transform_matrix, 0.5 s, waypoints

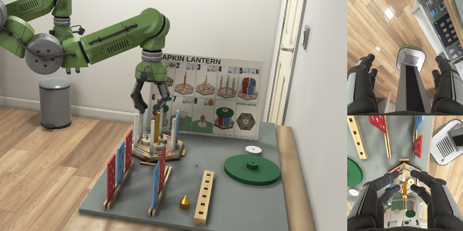R 477 -294 203, 2 0 -100, -76 65 -1, 23, tips 18 -20 147, 18 19 147, -18 20 146, -18 -19 147. L 345 171 222, 0 0 -100, 20 -98 0, 126, tips 18 74 147, 18 -74 147, -18 -74 147, -18 74 147. Base. Camera -70 -1344 657, 48 79 -37, 87 -49 7
right matrix: -0.646 -0.763 0.015 0.477 -0.763 0.646 0.000 -0.294 -0.010 -0.012 -1.000 0.203; gripper: 0.023; thumb: 0.018 -0.020 0.147; index: 0.018 0.019 0.147; middle: -0.018 0.020 0.146; ring: -0.018 -0.019 0.147
left matrix: 0.980 0.199 -0.001 0.345 0.199 -0.980 0.000 0.171 -0.001 0.000 -1.000 0.222; gripper: 0.126; thumb: 0.018 0.074 0.147; index: 0.018 -0.074 0.147; middle: -0.018 -0.074 0.147; ring: -0.018 0.074 0.147
base: 0.000 0.000 0.000

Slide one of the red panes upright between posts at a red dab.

right matrix: -0.637 -0.771 0.001 0.400 -0.771 0.637 -0.002 -0.316 0.001 -0.002 -1.000 0.157; thumb: 0.018 -0.019 0.146; middle: -0.018 0.019 0.147; ring: -0.018 -0.019 0.146
left matrix: 0.981 0.194 0.002 0.345 0.194 -0.981 -0.002 0.171 0.002 0.003 -1.000 0.222
